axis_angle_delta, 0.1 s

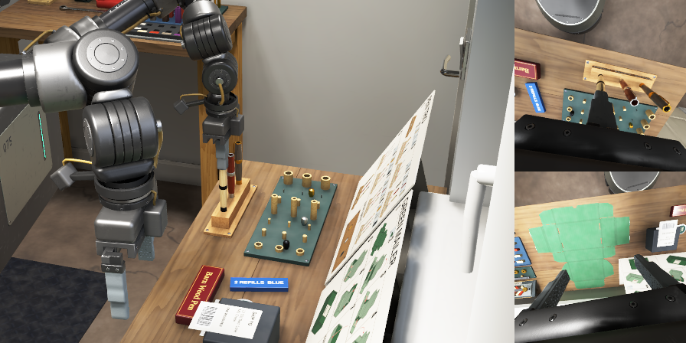R 456 -426 383, 0 0 -100, 0 100 0, 110. L 439 277 157, 1 0 -100, 13 99 0, 0. Base. Camera 726 -1231 1022, -12 86 -50, 99 14 1

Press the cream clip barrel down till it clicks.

right position: 0.2 0.1 0.0; rotation: -0.59 0.80 -0.13 0.1
left position: 0.3 0.3 0.5; rotation: 0.42 0.90 0.04 0.4; gripper: 1.5
base: 0.0 0.0 0.0
